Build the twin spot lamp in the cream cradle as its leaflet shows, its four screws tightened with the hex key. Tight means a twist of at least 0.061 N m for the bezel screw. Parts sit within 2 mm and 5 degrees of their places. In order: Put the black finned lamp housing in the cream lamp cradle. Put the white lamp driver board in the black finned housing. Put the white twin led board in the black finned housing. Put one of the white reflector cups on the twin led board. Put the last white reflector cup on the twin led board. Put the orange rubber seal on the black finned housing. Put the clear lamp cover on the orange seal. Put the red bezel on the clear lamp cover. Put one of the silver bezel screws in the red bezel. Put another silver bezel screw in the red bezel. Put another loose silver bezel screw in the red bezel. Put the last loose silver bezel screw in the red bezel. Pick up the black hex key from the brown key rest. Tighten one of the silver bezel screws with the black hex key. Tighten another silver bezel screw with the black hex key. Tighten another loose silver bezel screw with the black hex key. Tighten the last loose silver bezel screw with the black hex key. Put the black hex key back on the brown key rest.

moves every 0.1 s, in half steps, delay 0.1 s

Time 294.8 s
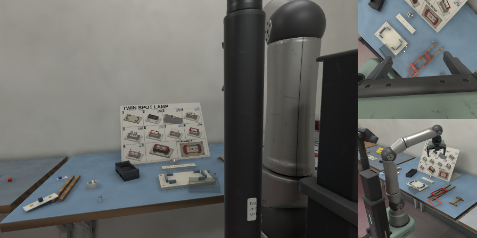C507 R547498450463591521549499587110e554470352

hold
B500502500
B500508500
B500517500
B500526500
B500535499
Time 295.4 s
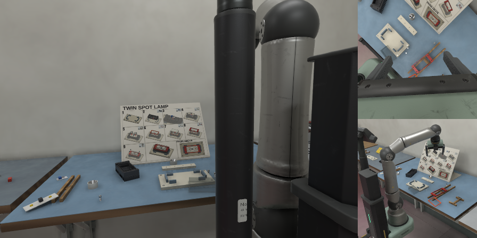C507 R542498449463591521549499587110e551470352

B500542499
B500548499
B500553500
B500558499
B499563499
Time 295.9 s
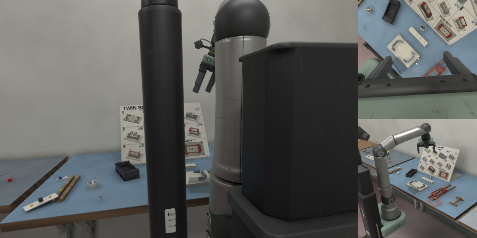C507 R517498445463591521549499587110e527470347

B499566499
B500568499
B500569499
B500568499
B499567499
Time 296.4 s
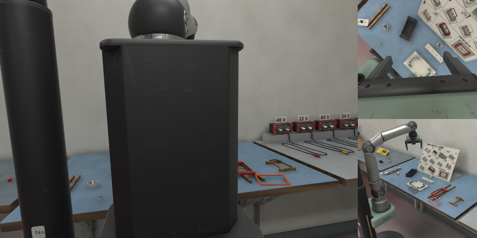C507 R481498438464591521549499587110e491470341

B499565499
B500562500
B499557500
B499552499
B500546499
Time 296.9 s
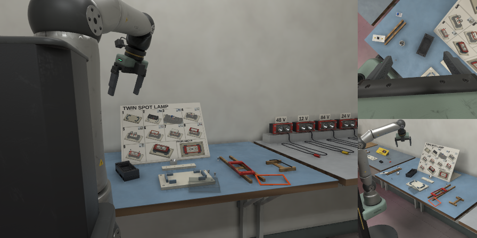C507 R447498431464591522550499587110e456470334

B500540499
B499533500
B499524500
B500516500
B500508500
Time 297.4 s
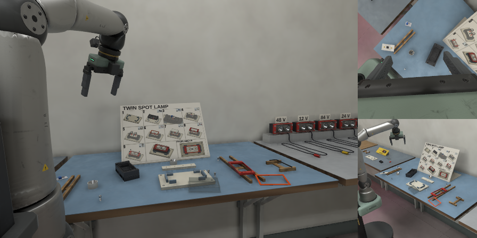C507 R429498428464591522550499587110e436470330

hold
hold
hold
hold
R519500517500504502467
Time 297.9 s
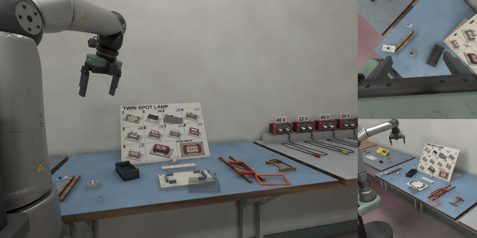C507 R428498428464591522550499587110e434470330

R541502533502510502500
R556516546502514504500
R560530547502516504500
R549560540502518504500
R530582526504520506500
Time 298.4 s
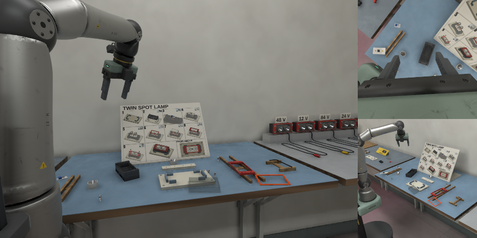C507 R441503438464589527559500580077e435470337

R517592515504520506500
R513596511504518504500
R511598509504518502500
R509598507504518504500
R506598506504518504500
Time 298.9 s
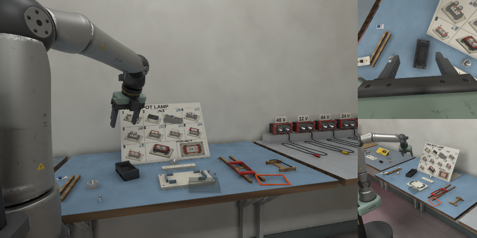C507 R445529442466587536573500569077e435470336

R504596504504520504500
R502596504504520504500
R502594504504518502500
R502580502504514502500
R502560500504510502500
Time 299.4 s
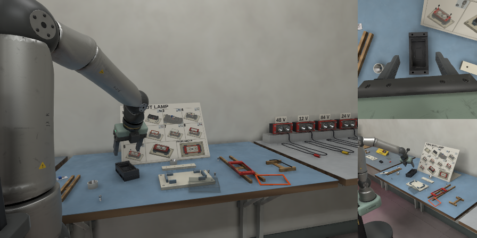C507 R446556443470584545583500555077e436470338

R502534500502506500500
hold
hold
hold
R491516515
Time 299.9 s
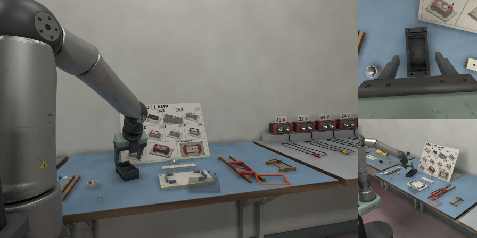C507 R446562443471583548585500552077e436470340

R482536528
R482546528500502500500
R489542519
R495536510
R498528502
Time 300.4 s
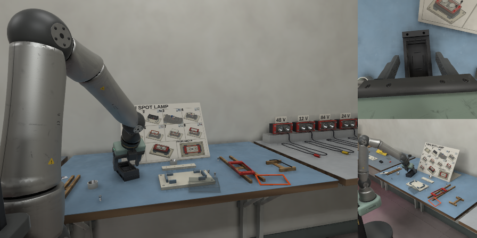C507 R443571449472583548586500551077e436472349

R500514500
hold
hold
hold
R500500500500500500472
hold
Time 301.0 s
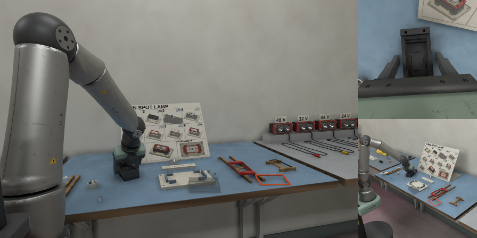C507 R443574449472583548586500551077e436472352

hold
hold
R500492500
R500482500
R500466500
R500452500
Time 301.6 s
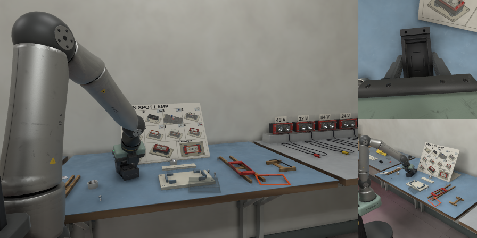C507 R443573449472583548586500551059e436472351

R500444498
R500450500
R500466500
hold
hold
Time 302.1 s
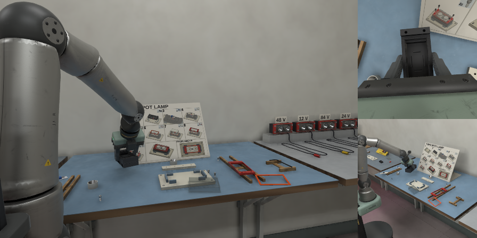C507 R443561449472583548586500551059e436471344

hold
hold
R506498496500482500500
R511498491500464500500
R519498488500450502500
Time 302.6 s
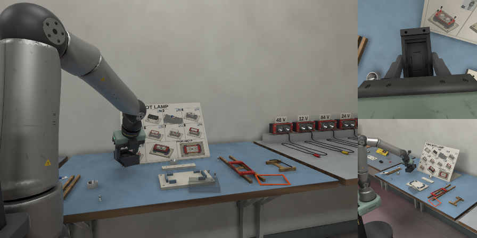C507 R444560448467583545581500559059e436471345

R523498486500440500500
R525500484500436500500
R525500482500434500500
R527500482500434500500
R528500480500434500500
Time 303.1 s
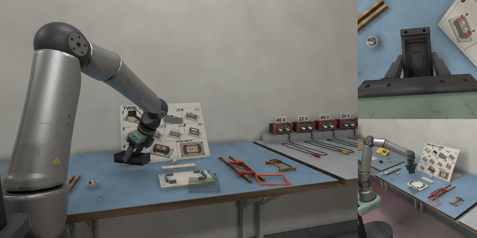C507 R450560444448583520535500594059e440474358

R530500480500434502500
R531500482500434502500
R529500482500434500500
R531498482500434498500
R533498481498436500500
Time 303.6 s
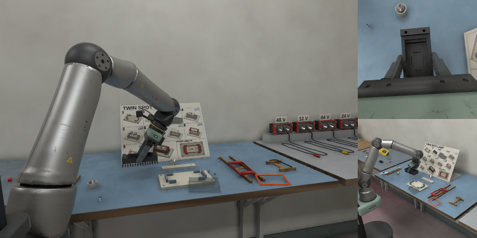C507 R458560439446583485472499596059e447481373

R535500481498436500500
R535500483500434500500
R535500483500434500500
R537500485500434498500
R537498485500434498500
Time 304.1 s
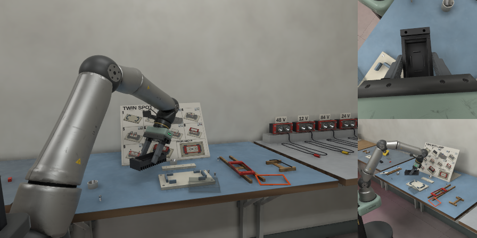C507 R468560434466583456421500561059e450486382

R537498487500434500500
R539500487500434500500
R539500489500436500500
R537498491500436500500
R539498491500434500500
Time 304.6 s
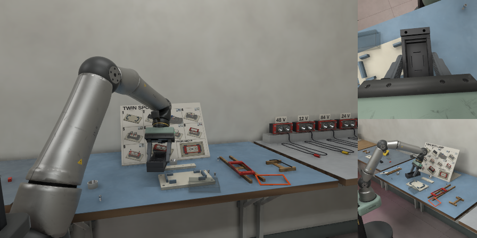C507 R479561430498583444400499503059e449486383

R539498491502434498500
R538498493502434498500
R536498495500434500500
R538500497500434500500
R538500495502434500500
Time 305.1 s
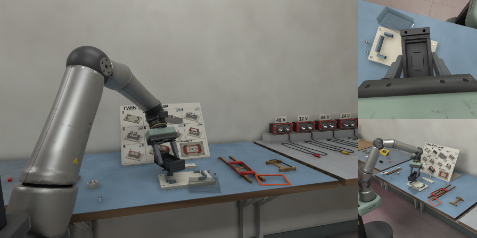C507 R490561429532583454418500443059e446482375

R536500495502434500500
R534500497500434500500
R532502499500434500500
R530506500502436500500
R528510500502436500500
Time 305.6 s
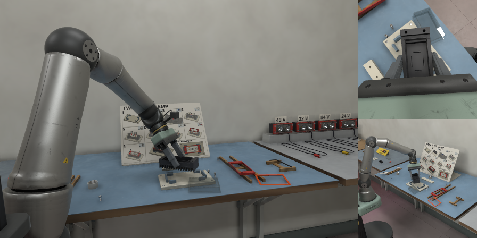C507 R500561428553583482468500405059e443476362

R524512500500438500500
R516514503500446500500
R508514503500458500500
R502508502500476500500
R500502500
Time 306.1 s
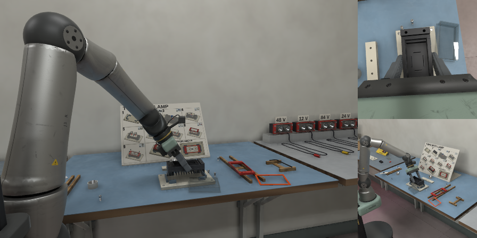C507 R504565429555583509517499401059e441472351

hold
hold
R498508498
R498516498
R500518500502500500500
R500514500
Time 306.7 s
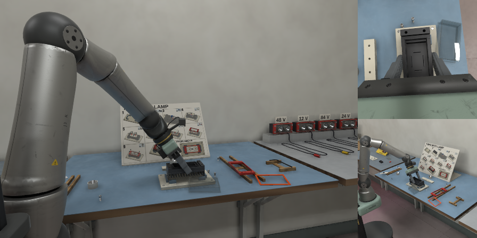C507 R504568428555583510518500402059e441472351

R500514500
R498514500
R498508500
hold
hold
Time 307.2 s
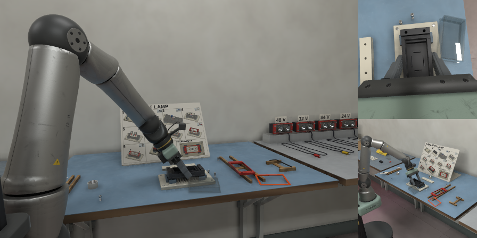C507 R504571429555583511518500402059e442473353

R500502500500500500514
R500502500500500500508
hold
hold
R500488498
R498466498
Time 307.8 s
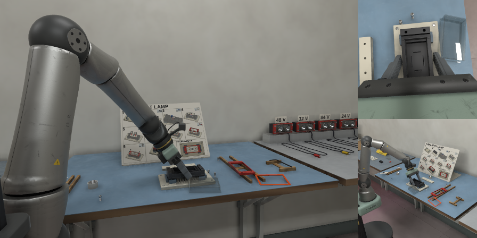C507 R504571429555583510518500402067e442473353

R488452499
R472448496
R471460494
R486482497
R498498500
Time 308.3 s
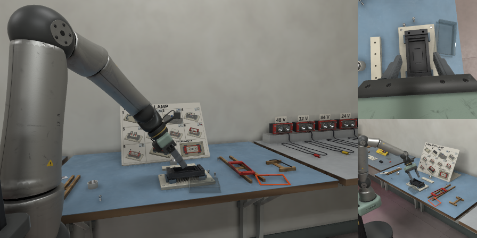C507 R500560427555583511518501402067e438471346

hold
hold
R500500500
R496500500500500500473
R472500504500498500500
R444500506500494500500
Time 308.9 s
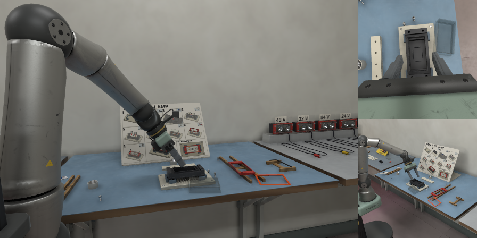C507 R498560428555583511518500402047e438471345

R418498509500490500500
R403498512500488500500
R395500512500486500500
R395500512500486500500
R394500510500486500500
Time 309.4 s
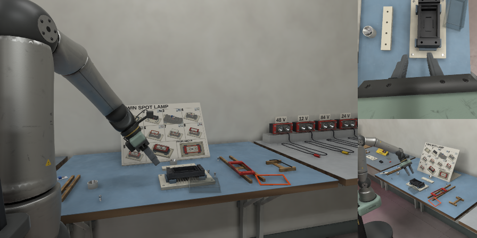C507 R474560430554583517529500404040e434470341

R395500512500486500500
R397500512500488500500
R395500512500488500500
R395500512500488500500
R395500512500486500500
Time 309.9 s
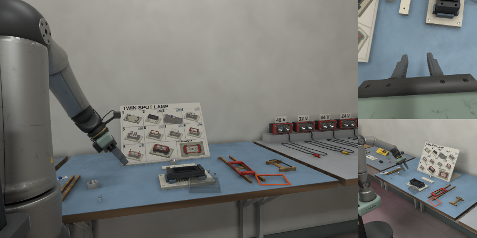C507 R444560433552582523541500409040e431470340

R395500512498486500500
R395500512500488500500
R395502512500488500500
R395500512500486500500
R395500512500486500500
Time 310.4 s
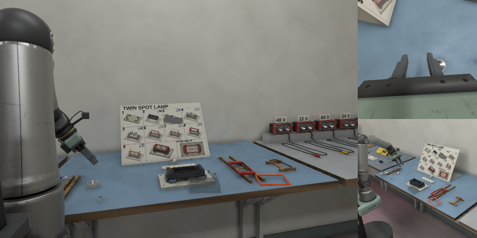C507 R415560436549582529552500414040e428472348

R393500513500486500500e484512549
R395502512500486502500e482516554
R401506512500488502500
R416516509500488500500
R438524507500490500500
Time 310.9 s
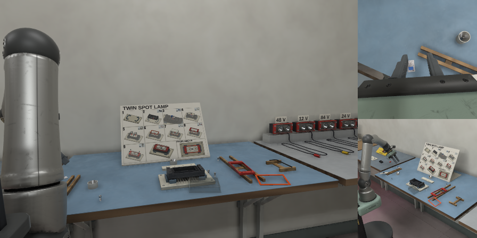C507 R386560439545582535562500422040e422475362

R468516505
hold
hold
hold
R504522504500500500492
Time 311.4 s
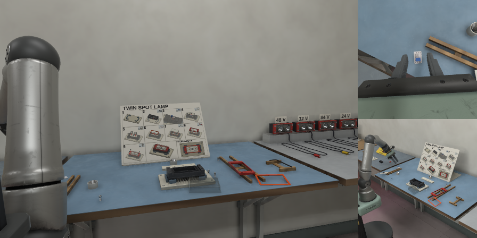C507 R380563440544582537564500424040e419478367

R506542506
R504548506
R504542504
R502534502
R500526500
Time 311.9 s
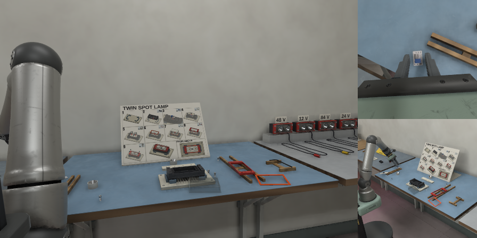C507 R382574441544582537564500424032e418480371

R500514500
hold
hold
R500500500500500500477
hold
hold
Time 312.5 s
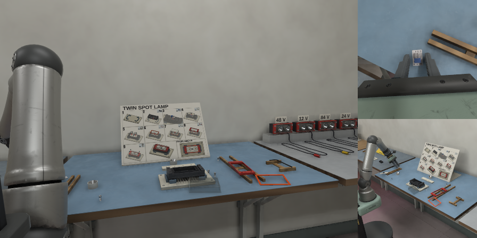C507 R382576441544582537564500424028e417481373

hold
R500498500
R500488500500500500495
R500474500
R500458500
R500448500
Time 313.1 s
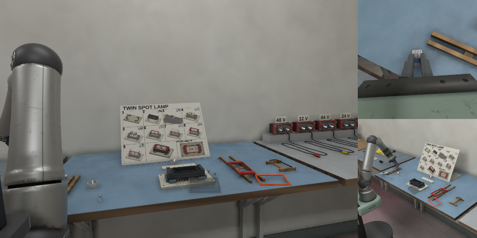C507 R382573441544582537565500424013e418480371

R500452500
R500460500
R500478500
hold
hold
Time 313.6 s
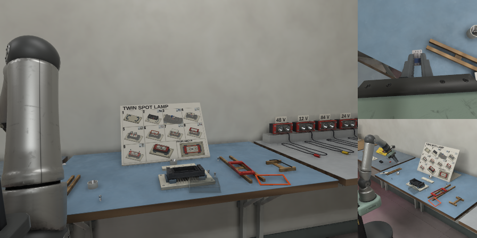C507 R382562441544582537565500424013e419478366

hold
R526488498500504500500
R554478494500508500500
R581482489500510500500
R597494488500512498500
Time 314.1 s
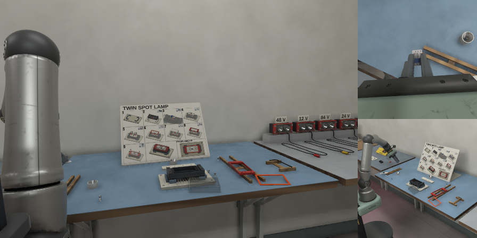C507 R390559441545582535562500421013e422476363

R607498487500514500500
R607500487500514500500
R607498487500514500500
R607498487500514500500
R609500487500512498500
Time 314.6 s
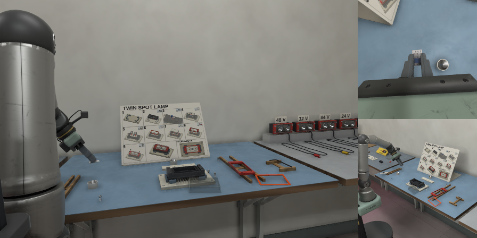C507 R419559437549582529551500414013e428472349

R607500487500512498500
R607500487500514500500
R607500487500514500500
R607500487500512498500
R607498487500512498500
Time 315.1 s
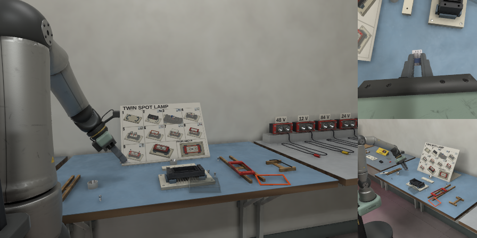C507 R449559434553582523540500408013e431471341

R607498485500514500500
R607500487500514500500
R607500487502512498500
R607500487502512498500
R605500488500514500500
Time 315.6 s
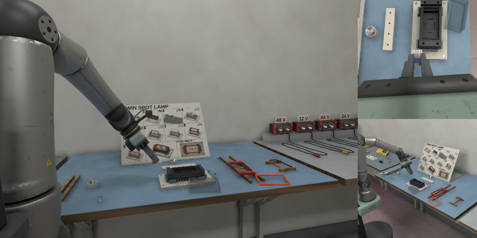C507 R479559431556581517528500404013e434470341

R601504488500512500500
R585514489500510500500
R562522493500508498500
R532518497500506498500
hold
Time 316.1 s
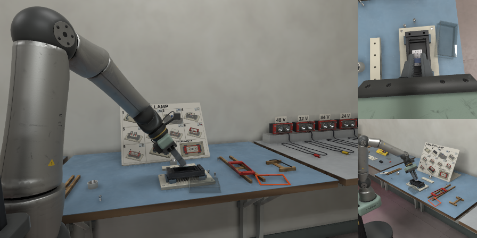C507 R502562428557582510519500402013e439472347

hold
hold
R500514500
R500526500
R500524500
R500514500
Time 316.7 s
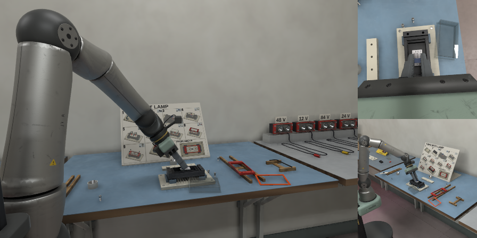C507 R502565428557581510518500402013e440472349

R500512500
R500510500
R500506500
hold
hold
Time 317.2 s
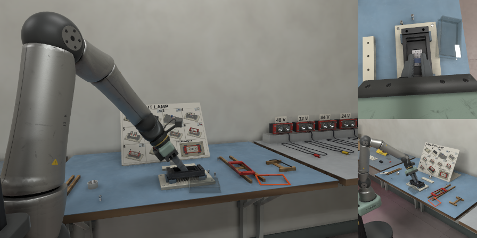C507 R502568428557581510518500402013e441472351

R500502500500500500514
R500502500500500500506
hold
R500502500
R500492500
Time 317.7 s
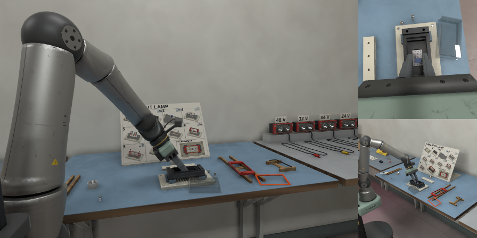C507 R502568428557581510518500402019e440472351

R500472500
R496454498500500500521
R492448499
R492456499
R496480498
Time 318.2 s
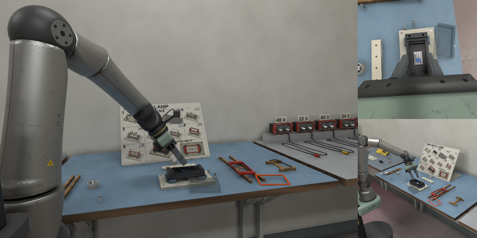C507 R501558428557581511518500402040e439471346

hold
R500500502
hold
hold
hold
R475500490500518502500
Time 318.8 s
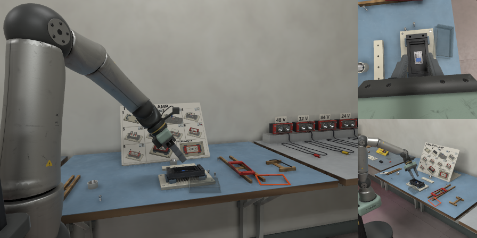C507 R501557428557581510518500402040e438471345

R448500480502538504500
R426500474502552504500
R411502469502562506500
R401502468502566506500
R399502468502568504500
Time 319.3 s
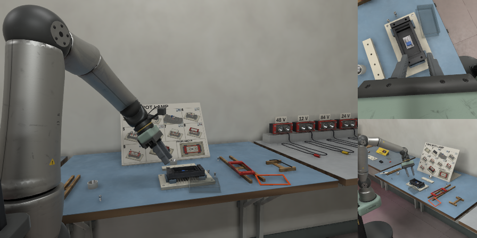C507 R486557422555583491481502402040e436471347

R397502468504570504500
R397502468504570504500
R395500468504570504500
R393502470506570504500
R393502470506572504500
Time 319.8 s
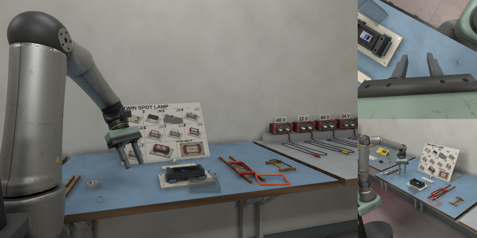C507 R458557413537586464425505434040e434472351

R391500471506572502500
R391500473506572502500
R389502473506574500500
R390502475504574500500
R390500475504572500500
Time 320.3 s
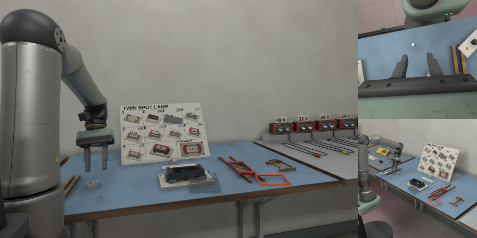C507 R428558405509589455400508496040e432472349

R390502477506574498500
R392506479506572498500
R412516483504562498500
R437524487502550498500
R465518495502530500500
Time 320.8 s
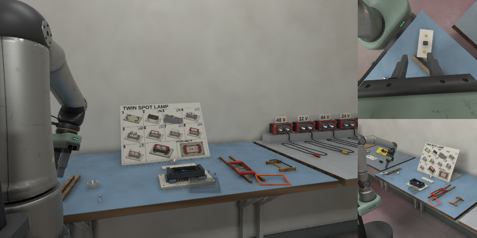C507 R400559399484591461418510557040e430471341

hold
R498500500
hold
R498502498500500500492
R489516487
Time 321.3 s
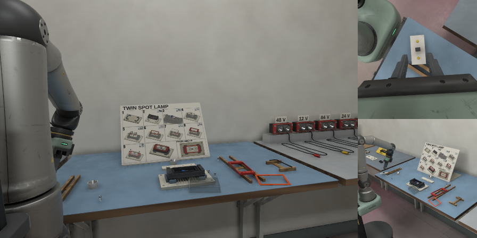C507 R395562398479591465427509567040e430470340

R480532476
R480542476
R486546481502502500500
R495538490
R500526496
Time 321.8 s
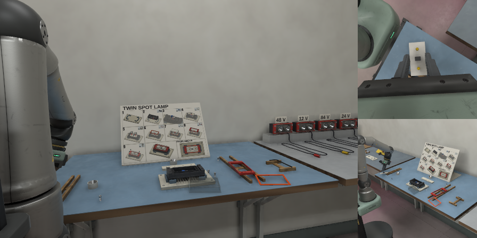C507 R392570393479591465427509568032e430470340

R502514500
hold
hold
hold
R500500502500500500476
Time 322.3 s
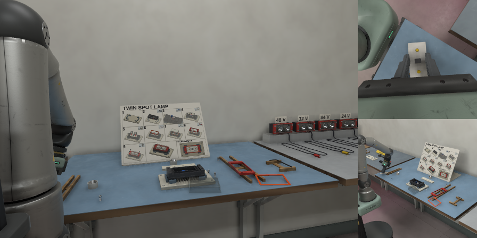C507 R392574393479591466427509568032e430471342

hold
R500500500
hold
R498494500500500500495
R498482500
R498466498
